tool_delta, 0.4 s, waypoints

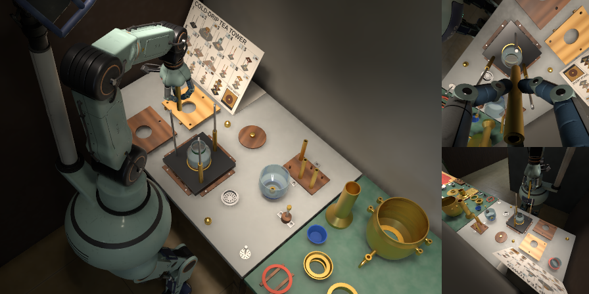R -130 1151 972, 2 100 0, 58 -1 82, 10, tips 0 -13 145, 10 6 145, -12 7 145. Base. Camera 2256, 0 83 56, 100 -1 0

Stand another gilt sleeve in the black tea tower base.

R517493495501501494490t500516491i479491487m521487485
